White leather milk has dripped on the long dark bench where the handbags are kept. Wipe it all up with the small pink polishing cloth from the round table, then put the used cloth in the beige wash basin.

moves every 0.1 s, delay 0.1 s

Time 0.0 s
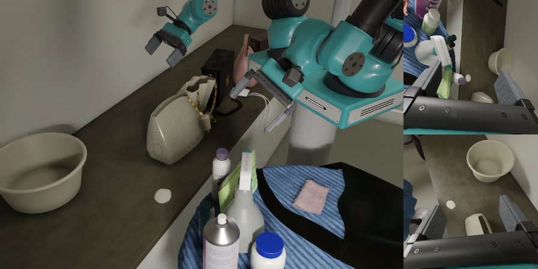C534 R466627546439559447429488569094 L526610431433570474429449549094

hold
R503501497
R508503493501499499500
R516505486503497498500
R525508479505496497500
R533511472506495496500
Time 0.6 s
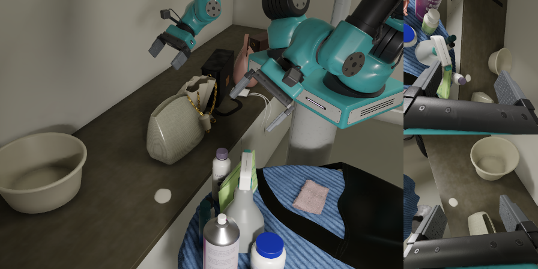C534 R471628541442562447427488567094 L526610431433570474429450549094

R538512467507494496500
R541513464508494496500
R542514464508494496500
R542514464507494497500
R541513465507495498500
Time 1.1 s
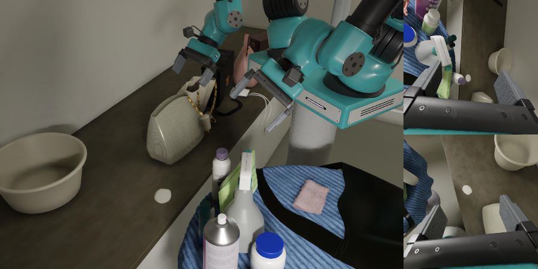C534 R493635523452572451419485557094 L526610431433570474429450549094

R541513463506496498500
R540512464505496497500
R541512464505496497500
R541512464504497498500
R541513464504498498500
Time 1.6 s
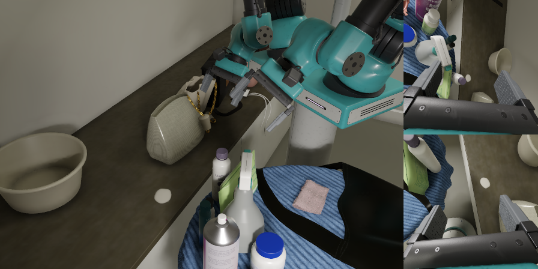C534 R516642503458579456415482549094 L526610431433570474429450549094

R541513464503498498500
R540512464502499498500
R541512463501500497500
R541513463500500496500
R541513463500501496500
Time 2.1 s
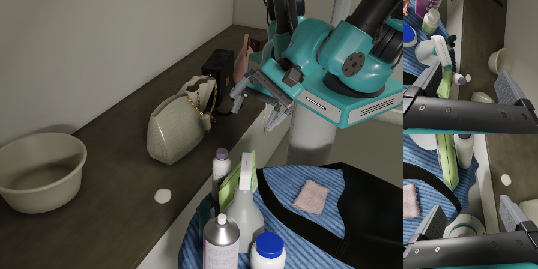C534 R538649484461583459413483547094 L526610431433570474429450549094

R541512464500501496500
R541512463499501495500
R541512463498502494500
R541512463498503494500
R539511465498503494500
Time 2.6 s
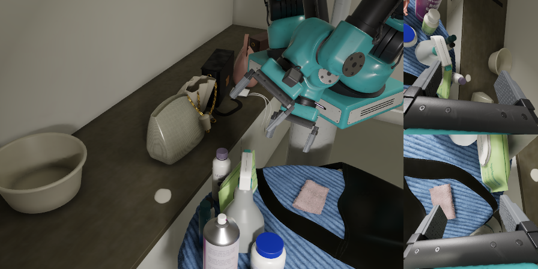C534 R561656464467585459414491550094 L526610431433570474429450549094

R533509469497502494500
R525507476497501495500
R517505484498501496500
R508503491
R502501497
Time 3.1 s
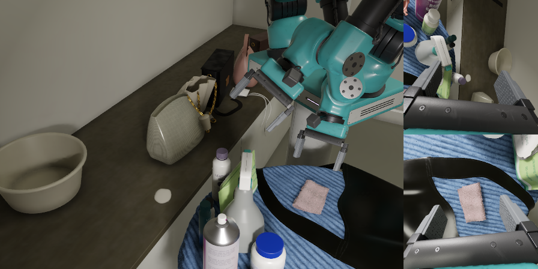C534 R575661451473586457415500553094 L526610431433570474429450549094

hold
hold
R500501500500500500460
R500505500500500500460
R499511499500500500460
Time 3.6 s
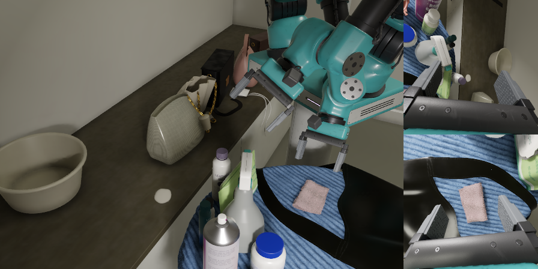C534 R576661450473586457415500553084 L526610431433570474429449549094

R499519498500500500463
R499526498
R499529498
R499527498
R499526498
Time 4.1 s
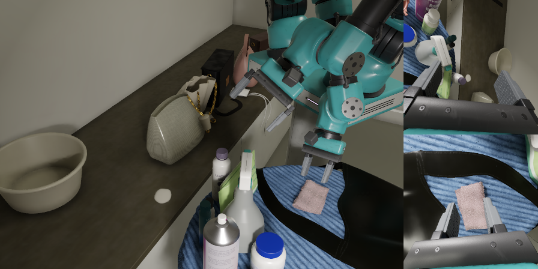C534 R575673449473586457415500553043 L526610431433570474429450549094

R499524499
R499520499
R499515499
R500512500
R500509500
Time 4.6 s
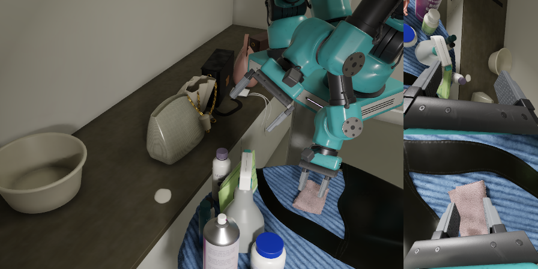C534 R575684449473586457415500553043 L526610431433570474429450549094

R500508500
R500507500
R500505500
hold
hold
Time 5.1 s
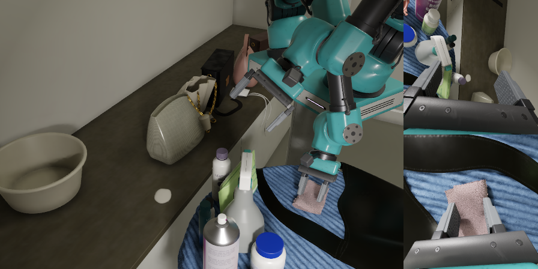C534 R575688449473586457415500553043 L526610431433570474429449549094

hold
hold
R500502500
R500503500
R500503500
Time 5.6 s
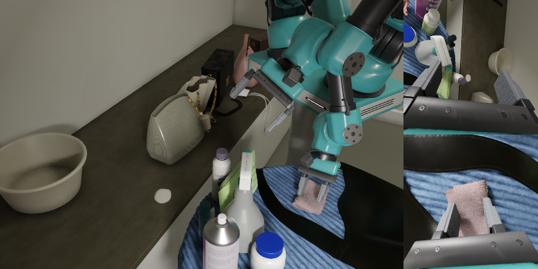C534 R575688449473586457415500553043 L526610431433570474429449549094

hold
hold
R500502500500500500493
hold
hold
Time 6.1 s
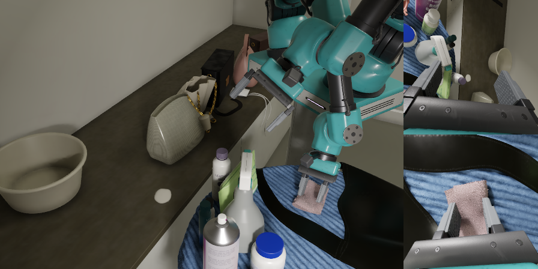C534 R575688449473586457415500553037 L526610431433570474429449549094

R500502500500500500493
hold
R499502500500500500493
hold
R500502500500500500493
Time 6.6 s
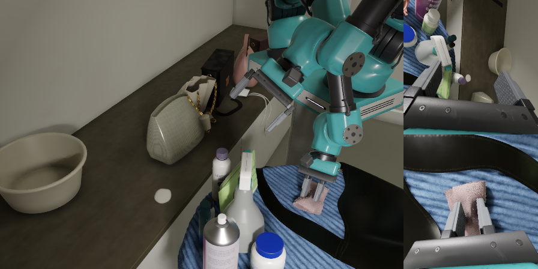C534 R575688449473586457415500553023 L526610431433570474429449549094

hold
R500502500500500500493
hold
R500502500500500500496
hold
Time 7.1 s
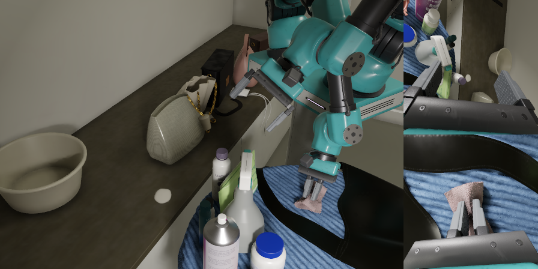C534 R575688449473586457415500553008 L526610431433570474429449549094

R500502500500500500497
hold
hold
hold
hold
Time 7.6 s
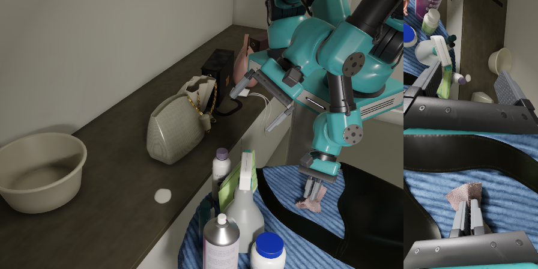C534 R575688449473586457415500553006 L526610431433570474429449549094

R500502500500500500504
hold
R500497500500500500490
R500490500
R500481500
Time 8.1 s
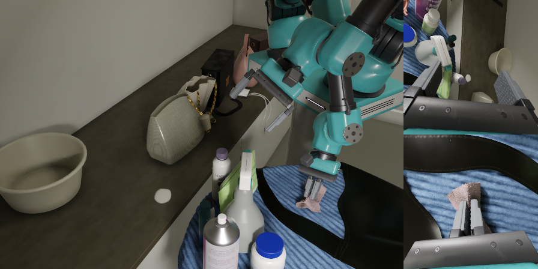C534 R575687449473586457415500553005 L526610431433570474429449549094

R499473501
R497468504
R493468507
R490467510
R487468513
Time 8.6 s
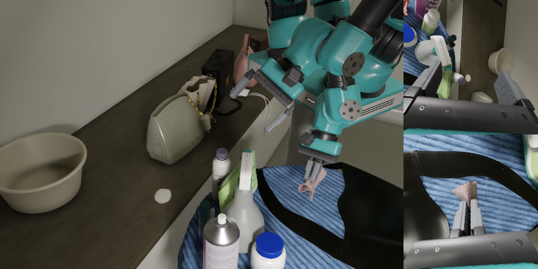C534 R573672451473586457415500553005 L526610431433570474429449549094

R488471513
R491480510
R495489506
R497495502
hold
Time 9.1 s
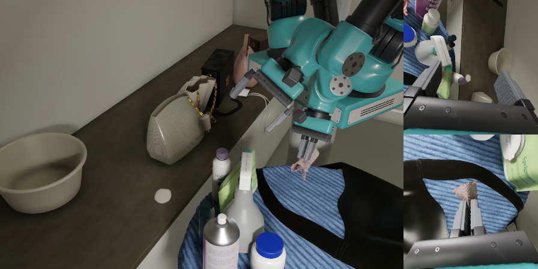C534 R568660456473586457415500553005 L526610431433570474429449549094

hold
hold
hold
hold
hold
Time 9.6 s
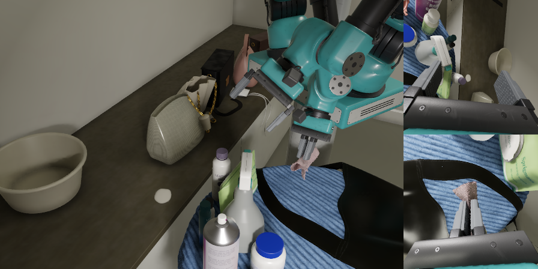C534 R568660456473586457415500553005 L526610431433570474429449549094

hold
hold
hold
hold
hold
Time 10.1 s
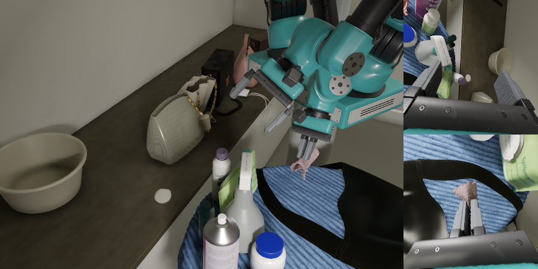C534 R568660456473586457415500553005 L526610431433570474429449549094

hold
hold
R497496504500501500500
R494491510500503500500
R488484517500505499500
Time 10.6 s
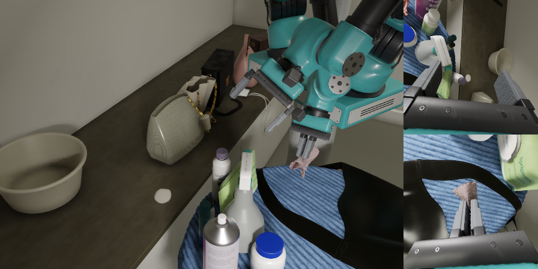C534 R567659457472586457416500554005 L526610431433570474429449549094

R482477523500507500500
R475474529501508500500
R470473533501509500500
R464477534500510500500
R460482533500511500500
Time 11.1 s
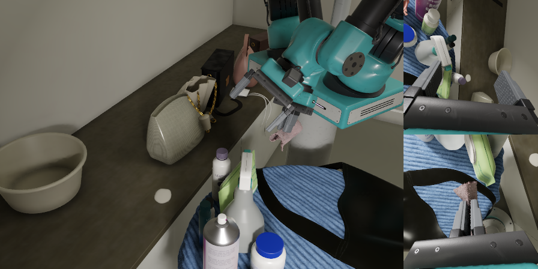C534 R555646472467586461424500565005 L526610431433570474429449549094

R454491530500511500500
R452501525500511500500
R450512520501511501500
R450521514501510501500
R454529507500510500500
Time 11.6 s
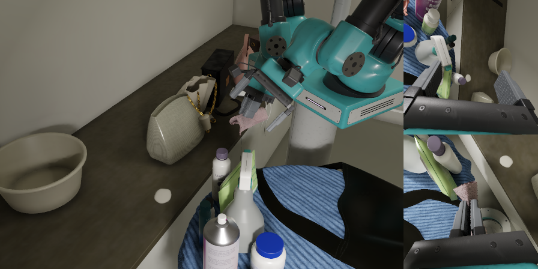C534 R529646486460586469438500579005 L526610431433570474429449549094

R456534502500511500500
R460537498500510501500
R461540496500510501500
R462541494500510500500
R464541494500510500500
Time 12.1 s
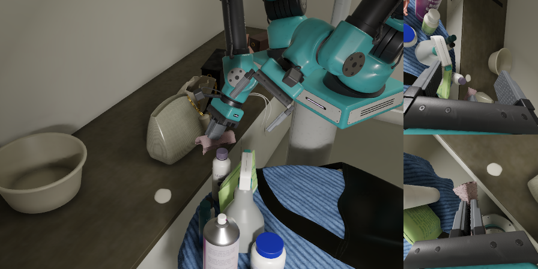C534 R506666486455586477454500589005 L526610431433570474429450549094

R464542494500510500500
R464542493499511500500
R464541493499511500500
R464541493500510501500
R465541494500510501500
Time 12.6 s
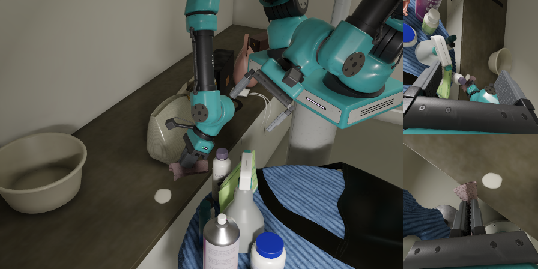C534 R486688483452586486472500596005 L526610431433570474429450549094

R465541494500510500500
R467539494500509500500
R471535495499508500500
R477533498499507500500
R485530501500506500500
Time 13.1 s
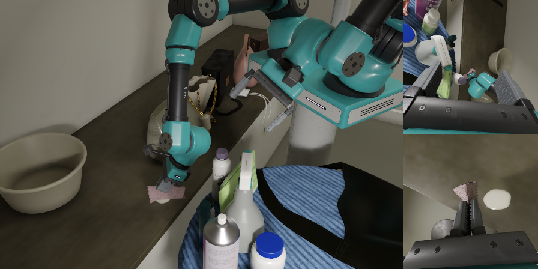C534 R469710480450586494489500599005 L526610431433570474429450549094

R493529504500506500500
R497528507500506500500
R500522506500504501500
R500516504500502501500
R500512502
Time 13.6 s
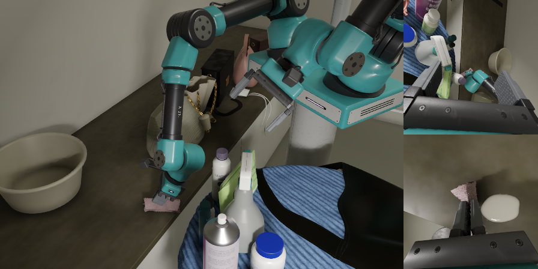C534 R466724483449586499498500600005 L526610431433570474429449549094

R500510501
hold
hold
hold
hold
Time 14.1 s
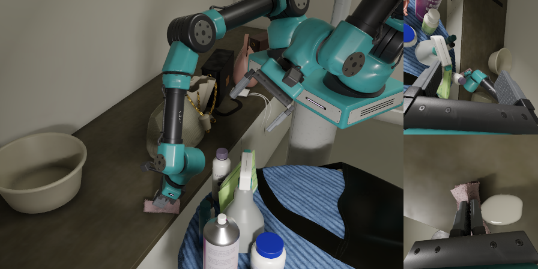C534 R466726483449586499498500600005 L526610431433570474429449549094

hold
R500503506
R499503511
R499503515
R499503518
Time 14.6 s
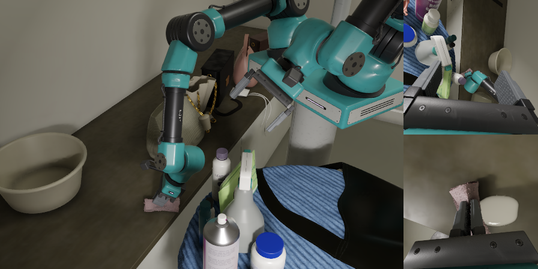C534 R466726486449586499498500600005 L526610431433570474429449549094

R499503520
R499503521
R500503522
R499503522
R499503522
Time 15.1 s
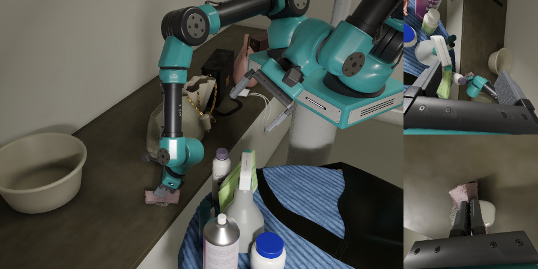C534 R465726496449586499498500600005 L526610431433570474429449549094

R499503522
R499503521
R499503519
R499503517
R499503514
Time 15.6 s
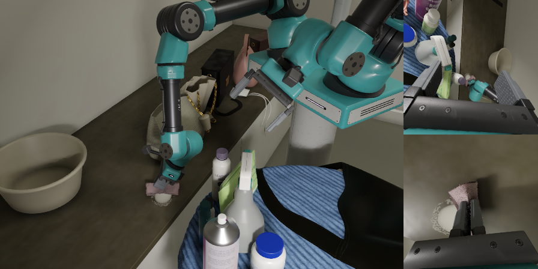C534 R464726506449586499498500600005 L526610431433570474429449549094

R498503503
R496503493
R495503485
R495503480
R496502478
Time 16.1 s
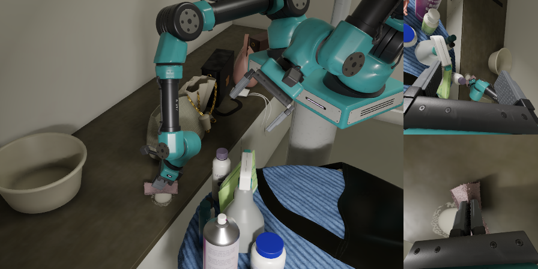C534 R463726504449586500498499600005 L526610431433570474429450549094

R497503477
R498503477
R499503476
R499503477
R499503478
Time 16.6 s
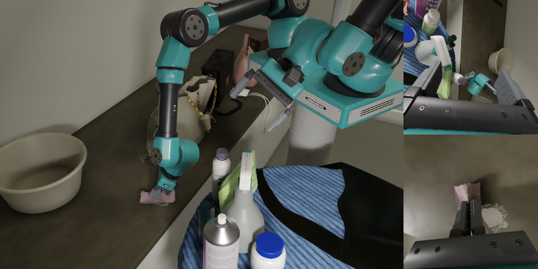C534 R461726492449586500498499600005 L526610431433570474429450549094

R500503482
R501503485
R504503496
R507503507
R509503515
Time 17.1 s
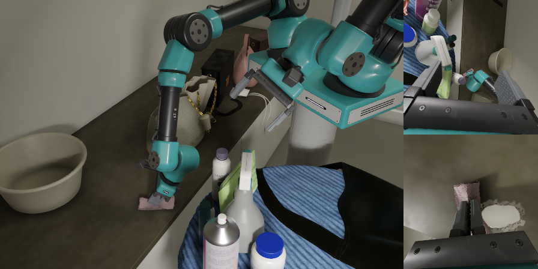C534 R462726487449586499498500600005 L526610431433570474429449549094

R509503520
R508503522
R507503524 L500500500
R506503524
R506503524
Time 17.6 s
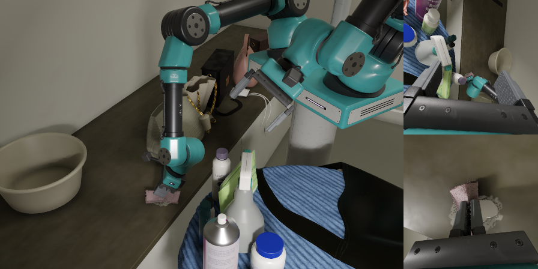C534 R466726497449586499498501600005 L526610431433570474429449549094

R505503523
R504503522
R504503519
R504503515
R502503503
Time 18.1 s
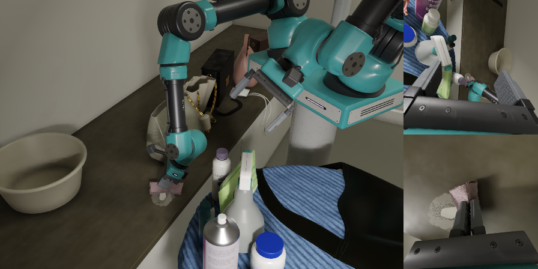C534 R468726507449586499498500600005 L526610431433570474429449549094

R500503491
R499503481
R499503476
R500503474 L500500500
R501503473
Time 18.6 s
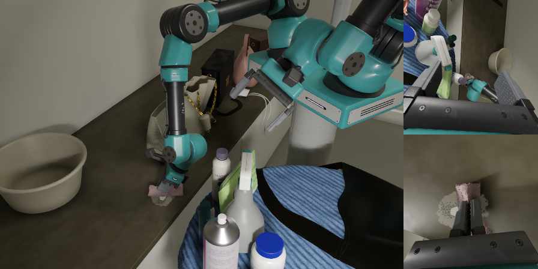C534 R468726500449586500498499600005 L526610431433570474429450549094

R502503473
R503503475
R503503477
R504503482
R501503496
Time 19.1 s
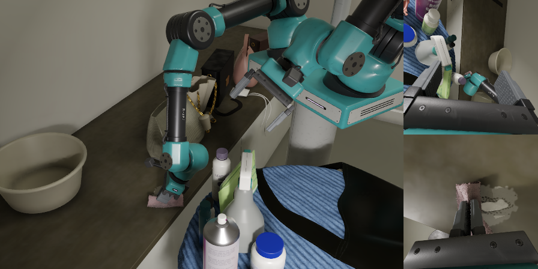C534 R469726488449586500498499600005 L526610431433570474429450549094

R497503509
R495503519
R494503524
R493503526 L500500500
R492503527
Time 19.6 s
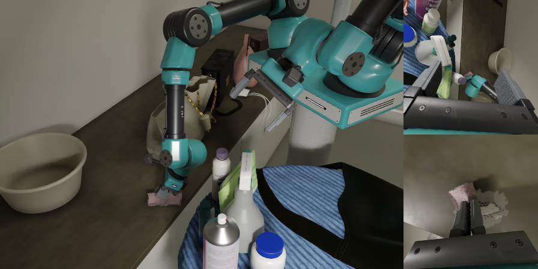C534 R467726494449586499498500600005 L526610431433570474429449549094

R491503527
R490503525
R490503523
R490503518
R493503505
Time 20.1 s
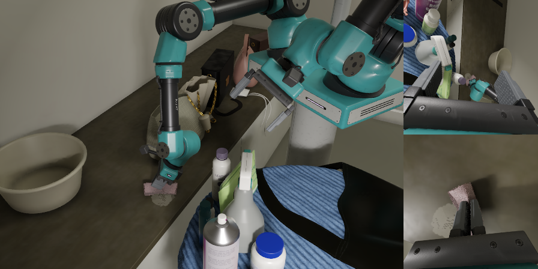C534 R462726506449586499498500600005 L526610431433570474429449549094

R496503491
R498503481
R500503476
R502503474 L499500500
R503503473
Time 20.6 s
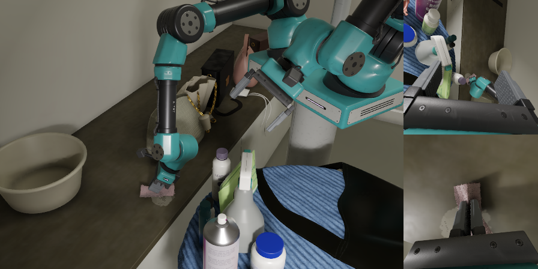C534 R460726500449586500498499600005 L526610431433570474429450549094

R504503473
R504503474
R505503478
R506503482
R506503495 L501500500
